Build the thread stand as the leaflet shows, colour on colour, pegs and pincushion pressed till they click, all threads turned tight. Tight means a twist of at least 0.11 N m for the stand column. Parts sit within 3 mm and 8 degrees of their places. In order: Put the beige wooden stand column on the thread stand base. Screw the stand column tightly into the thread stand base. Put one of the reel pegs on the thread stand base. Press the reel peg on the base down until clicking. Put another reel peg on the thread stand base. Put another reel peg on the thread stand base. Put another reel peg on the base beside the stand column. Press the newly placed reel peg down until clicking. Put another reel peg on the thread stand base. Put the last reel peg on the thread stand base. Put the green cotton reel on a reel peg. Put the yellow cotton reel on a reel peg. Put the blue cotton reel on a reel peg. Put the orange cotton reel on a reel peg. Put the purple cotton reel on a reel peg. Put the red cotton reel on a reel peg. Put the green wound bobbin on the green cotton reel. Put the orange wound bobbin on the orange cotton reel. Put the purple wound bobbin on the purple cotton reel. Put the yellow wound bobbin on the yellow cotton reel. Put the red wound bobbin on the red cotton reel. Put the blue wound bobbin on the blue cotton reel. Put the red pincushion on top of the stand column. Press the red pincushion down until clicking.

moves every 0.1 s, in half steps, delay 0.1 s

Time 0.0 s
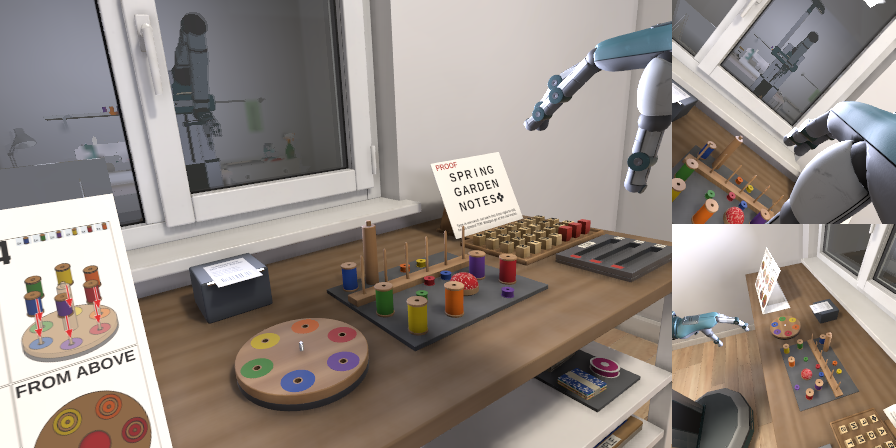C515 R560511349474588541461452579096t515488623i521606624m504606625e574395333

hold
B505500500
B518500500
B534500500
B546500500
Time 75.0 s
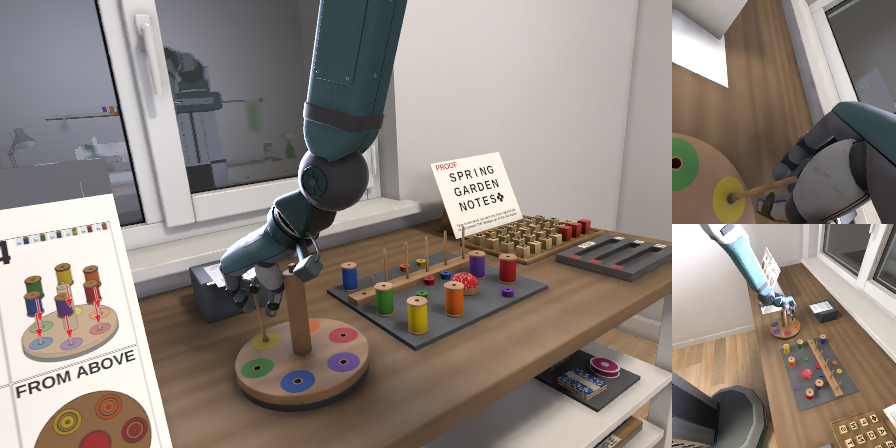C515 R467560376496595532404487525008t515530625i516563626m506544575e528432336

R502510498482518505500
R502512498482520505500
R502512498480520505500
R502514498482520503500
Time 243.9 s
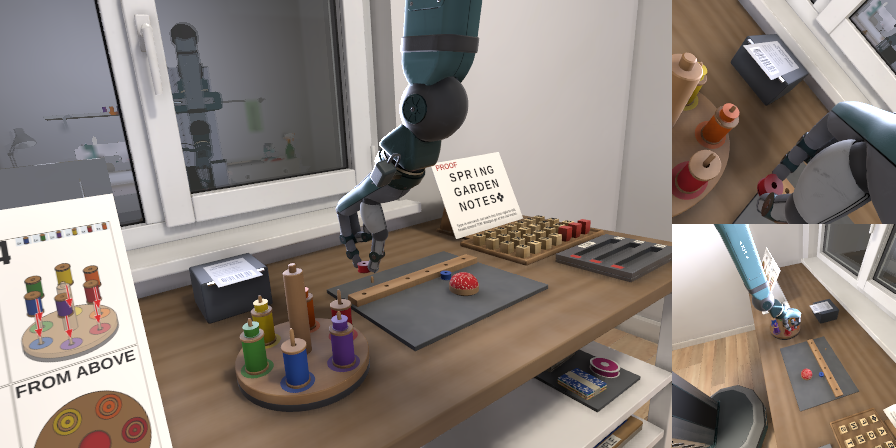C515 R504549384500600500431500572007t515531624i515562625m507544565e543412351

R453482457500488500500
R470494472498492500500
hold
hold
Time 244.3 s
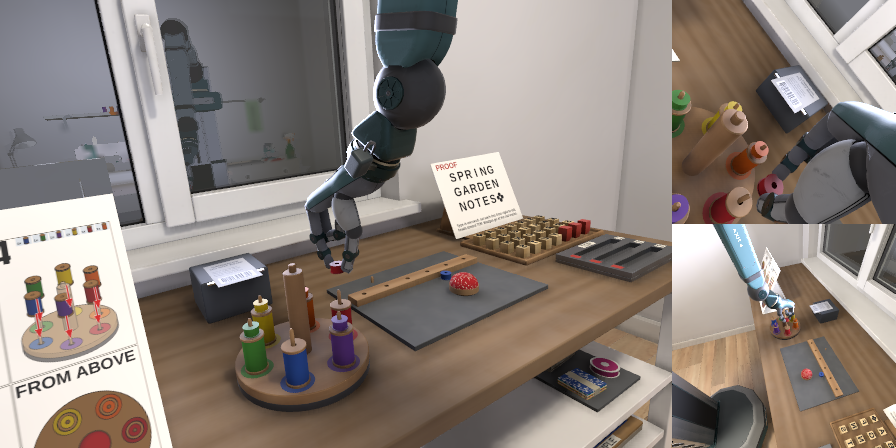C515 R496546376500600500425500566007t515531624i515562625m507544565e538408344

R498500498500500502500
hold
R500500500
R502508502
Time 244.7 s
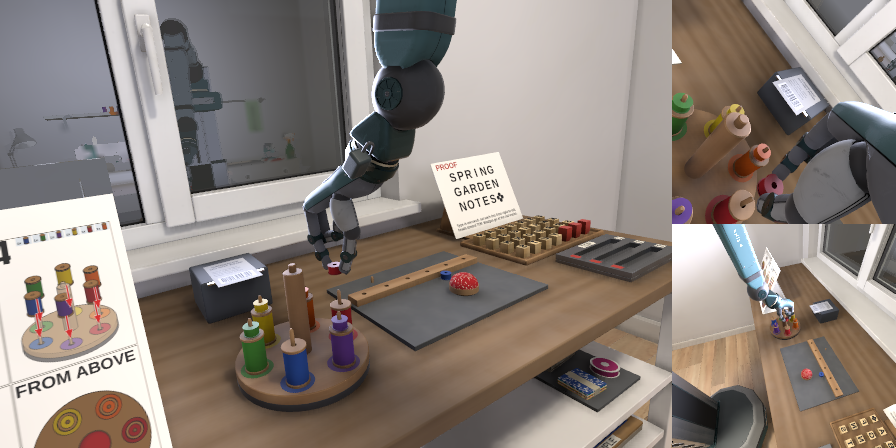C515 R495546376500600500425500566007t515531624i515562625m507544565e537408344

R502522502
R502532500500500500500
R502532500
R500528502
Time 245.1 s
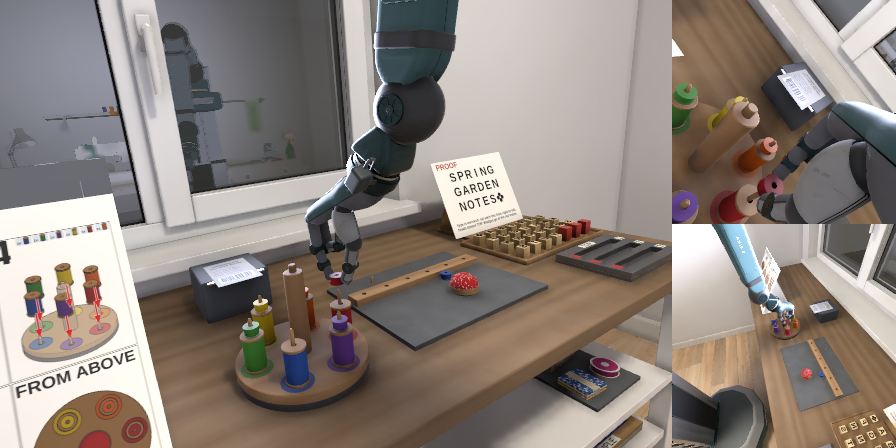C515 R496551376500600500425500566007t515531624i515562626m507544565e537412345

R500524500
R500524500
R500524500
R502522500
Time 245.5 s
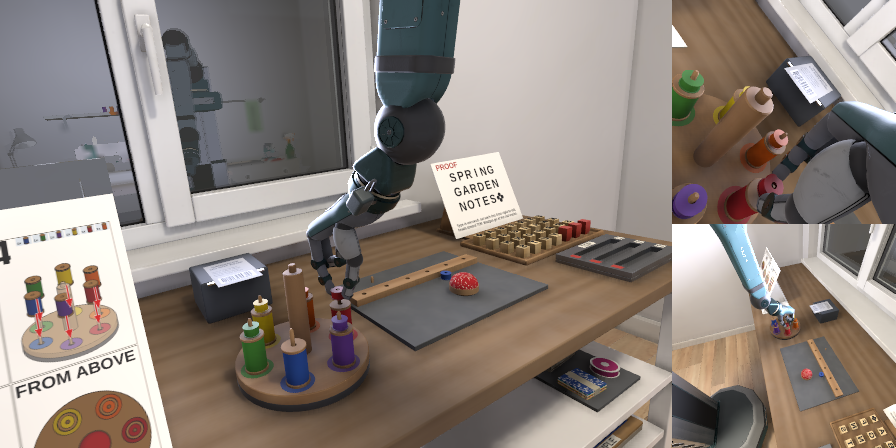C515 R495556376500600500425500566007t515531624i515562625m507544565e536417345

hold
hold
hold
hold
Rt501503499i501497499
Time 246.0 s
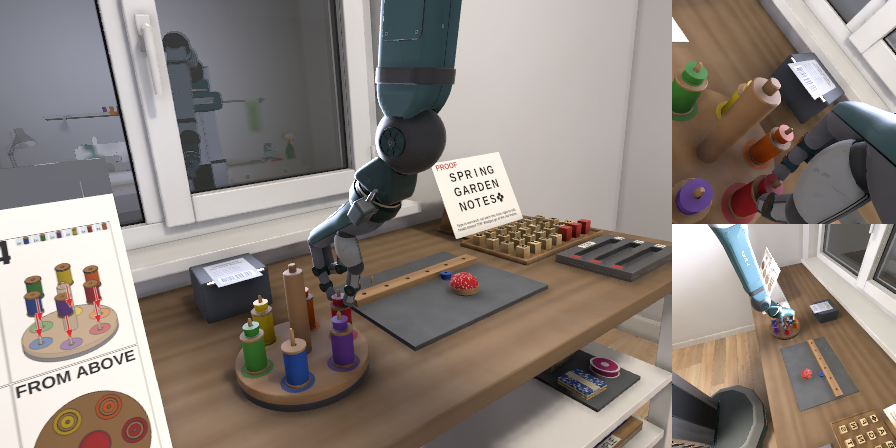C515 R496558376500600500425500566007t515531624i515562625m507544565e536420346

R500500500t501500500i500500501
Rt500498500i500502500
Rt500496500i500504500
Rt500495500i500504499
Rt500497500i500505500m500500501
Rm500500502
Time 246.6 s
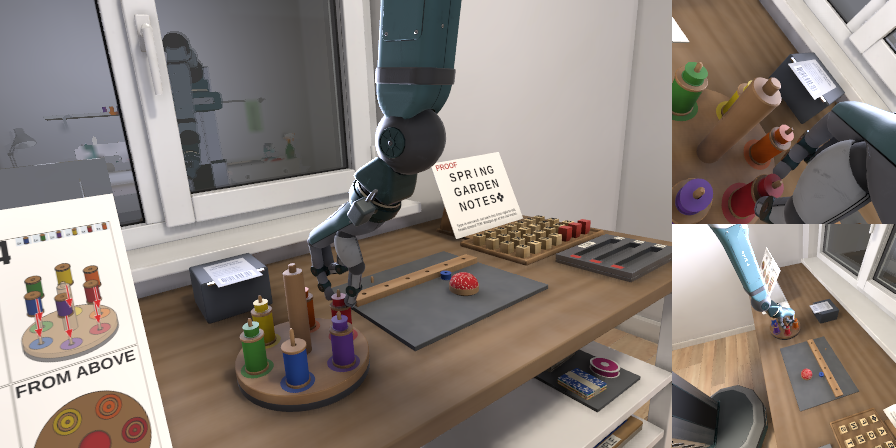C515 R496558376500600500425500566013t515527624i516566626m507544565e536420346

Rm500500506
R508498506500502500500m499500506
R519496519500506500500m499500506
R536496538500512500500m500500502
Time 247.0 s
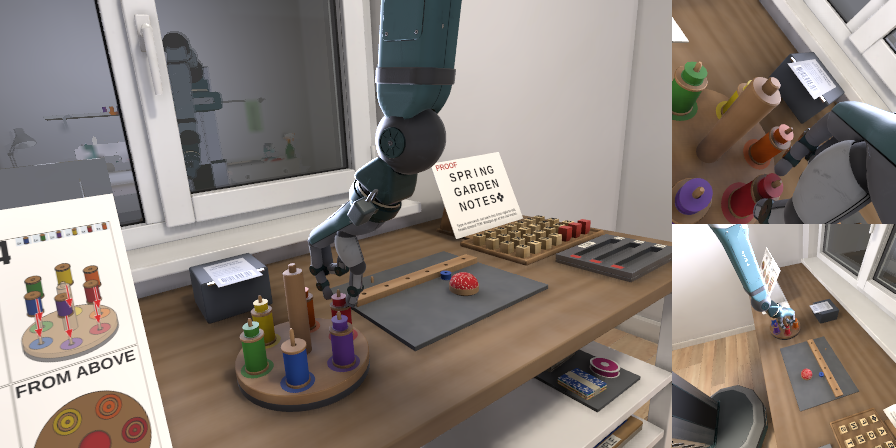C515 R496558376500600500425500567015t515526624i516569626m507543571e536420346

R553500557500516500500m500500502
R564502570500520500500
R571504577500522500500
R575506579500522500500
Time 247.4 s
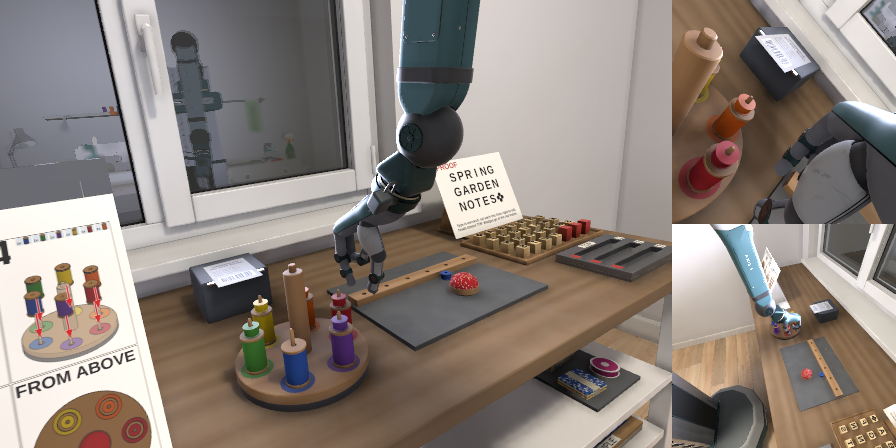C515 R506558387500600500433500574016t515526624i516569626m506543574e542420352

R577506579500522500500
R577506579500522500500
R579508577500522500500
R582510575502520500500
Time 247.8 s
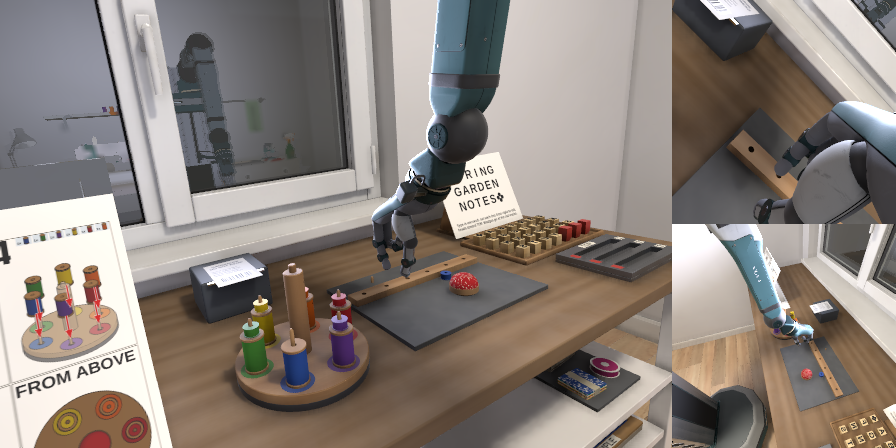C515 R521559403500600500446500584016t515526624i516569626m506543574e553422361

R584512571502520500500
R582516565500520500500
R579522559500518500500
R566528542500514500500
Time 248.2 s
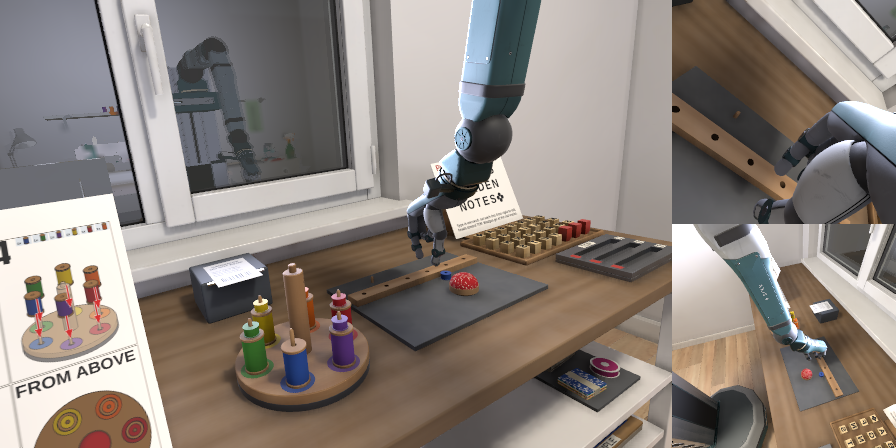C515 R537562418500600500459500591016t515526624i516569626m506543574e564426367

R543530525500508500500
R521522509
R510510503
R504502502502500500500
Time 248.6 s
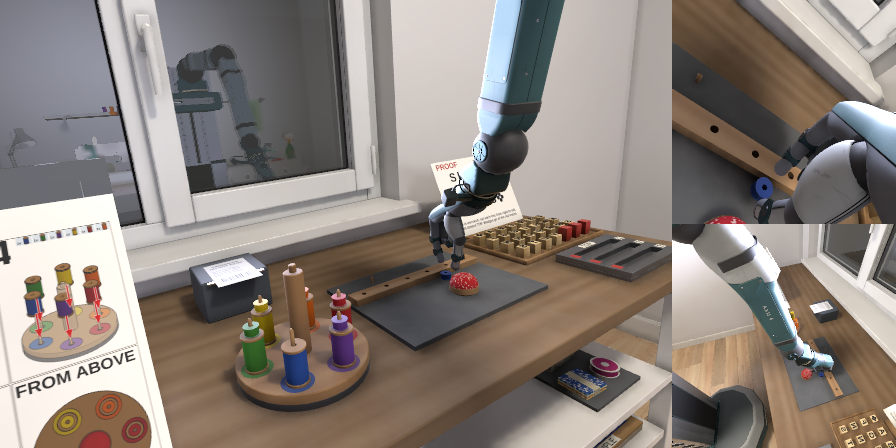C515 R546567424500600499466501594016t515526624i516569626m506543574e570432370

hold
hold
R498502500t500510500i500494499
R498504498
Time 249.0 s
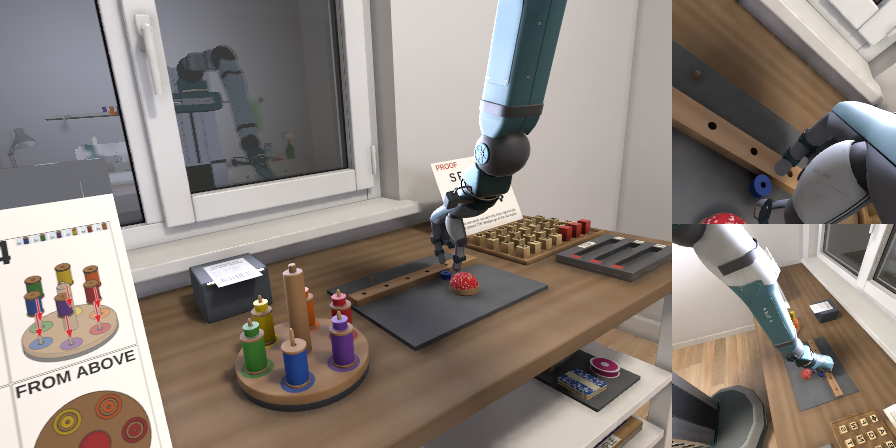C515 R547568424500600500466500594016t515526624i516569626m506543574e570432370

R498510498t500504500i500495500
R496516498t500503500i500497500
R498518498i500496500
R500516500i500495500
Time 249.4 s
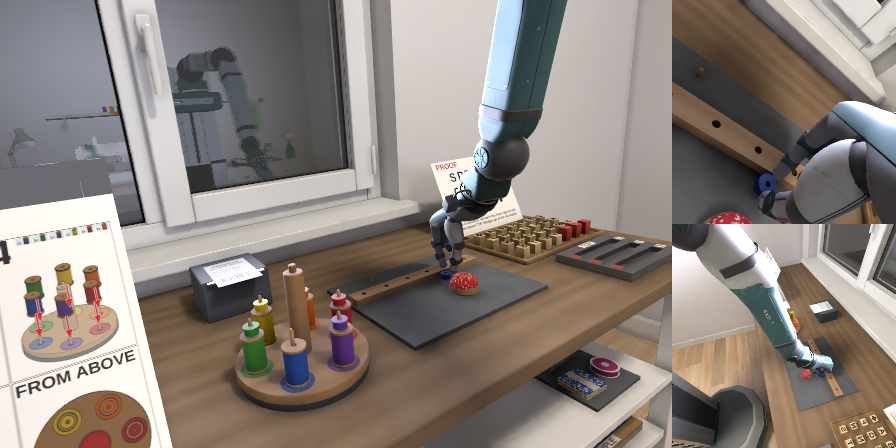C515 R546570424500600500466500594005t515533624i516563625m506543574e570434370

R506510498t500502499i500496499
R514508495498502500500t500506498i500495498m500500497
R520508493498504500500i501495498
R525506491m500500497
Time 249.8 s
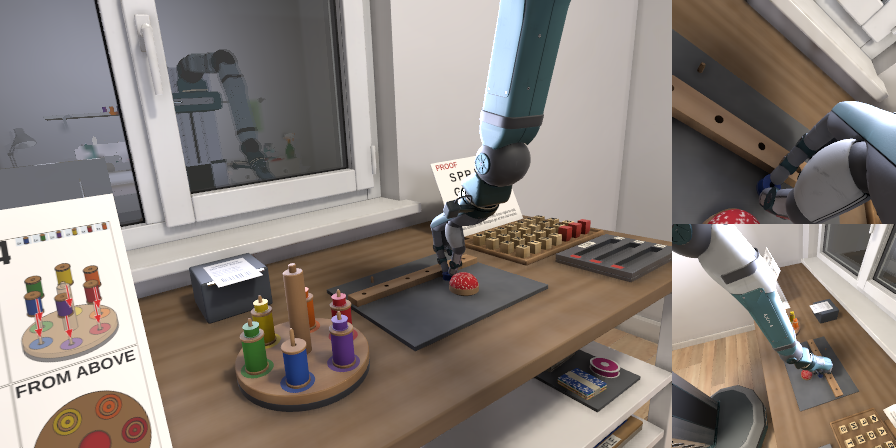C515 R547571424500600501467499594000t516537623i516557624m506543573e570436370

R525504491500504500500t500502500m500500497
R524502493i500500501m500500497
R518498495498502500500m500500497
R510494499m500500497
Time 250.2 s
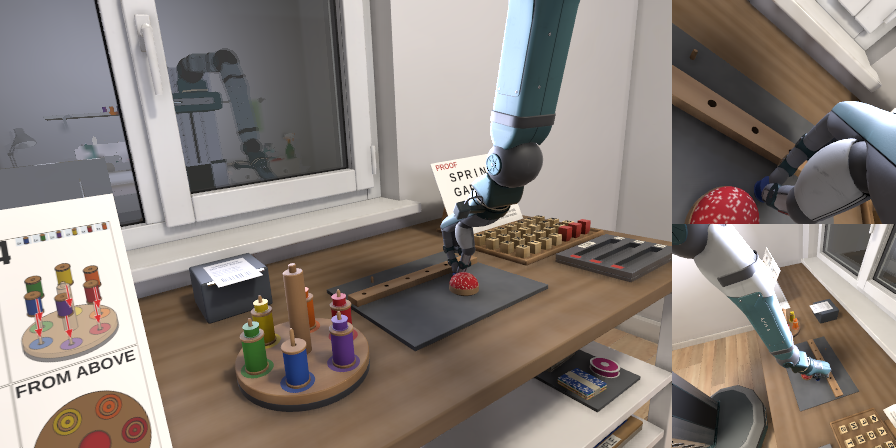C515 R552571422500600501469499595000t515540623i517553623m506544569e573435371

R499486512t500495501i499505502m500500503
R493482520500500500500
R495488514
R498496506m500500502
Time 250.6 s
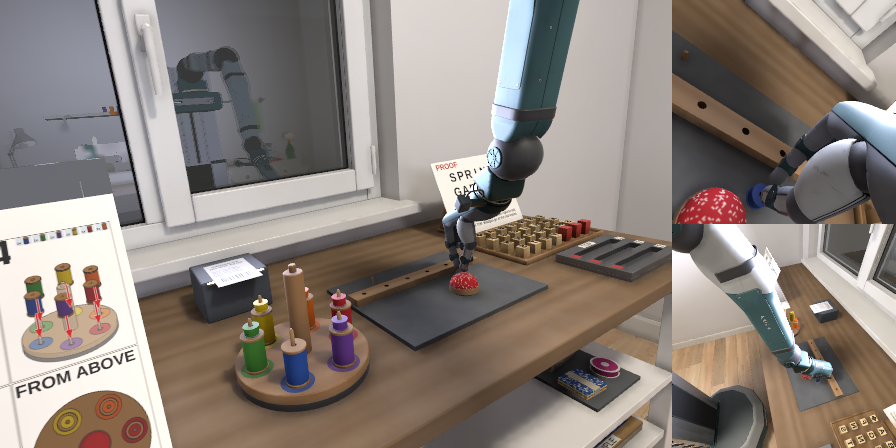C515 R552569424500600500470500595000t515537624i516558625m506543570e573433371

Rm500500502
Rm500500502
R500500500t500497501i500502500m500500502
Rt500490501i499510500
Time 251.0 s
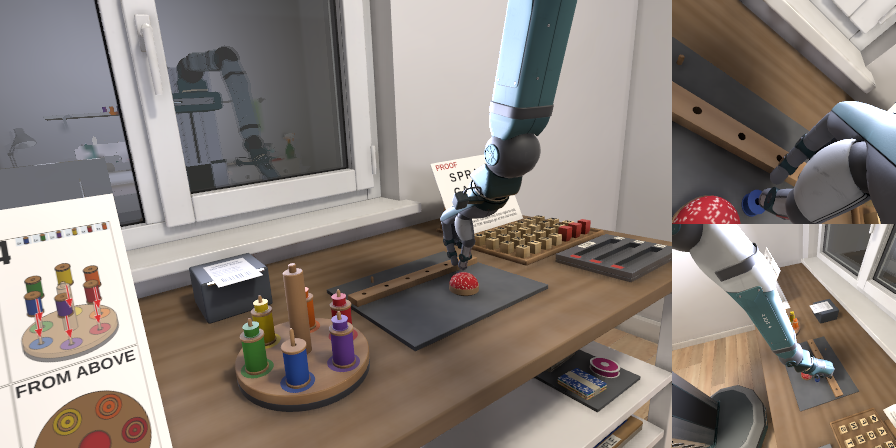C515 R552569425500600500470500595001t515535624i516559626m506544573e573433371

Rt500490500
hold
hold
Rt500499500
